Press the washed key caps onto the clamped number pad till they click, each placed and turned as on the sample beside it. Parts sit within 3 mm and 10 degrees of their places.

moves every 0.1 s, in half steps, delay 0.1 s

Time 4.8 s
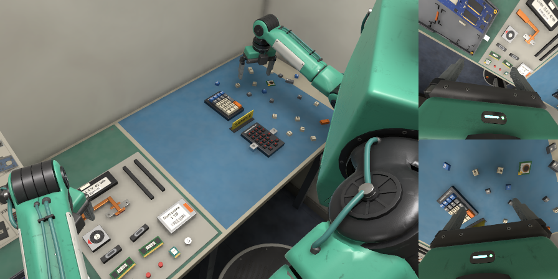C550 R561710515497600503596502527110e621675445 L435677322500600500539500592110e479631240

R558480536508512497500e530488509
R526490515e512494504
R507496502502502499500e503498501
hold
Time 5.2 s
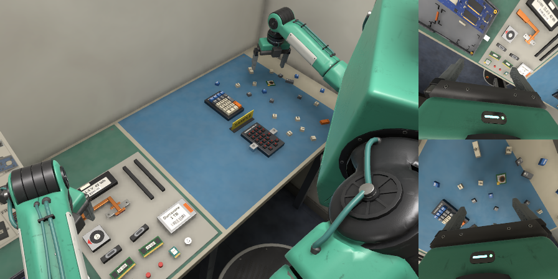C550 R571707522498600508598500520110e629673446 L435677322500600500539500592110e479631240

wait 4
R501498497
hold
hold
R504506499500500500460
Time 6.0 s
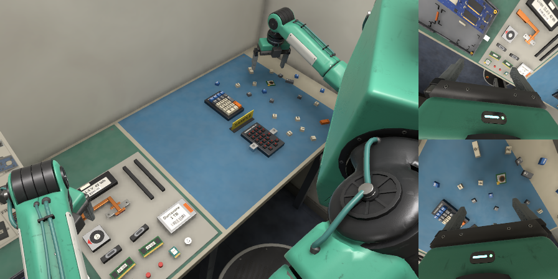C550 R571707521498600508598500519110e629673446 L435677322500600500539500592110e479631240

R506518498500500500460
R508542497500500500460
R508564499500500500460
R511578501500500500475
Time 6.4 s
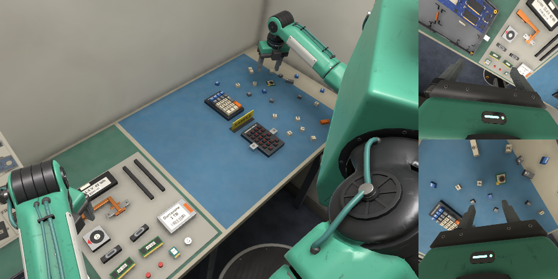C550 R572712521499600508598500519056e629673445 L435677321500600500539500592110e479631240

R510580499
R508560499503500501500
R506534500
R504514499
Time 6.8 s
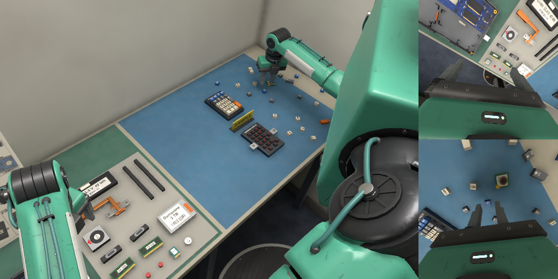C550 R573728522498600508598500519031e629675441 L435677322500600500539500592110e479631240

R501504497
hold
hold
R500508500500498500500
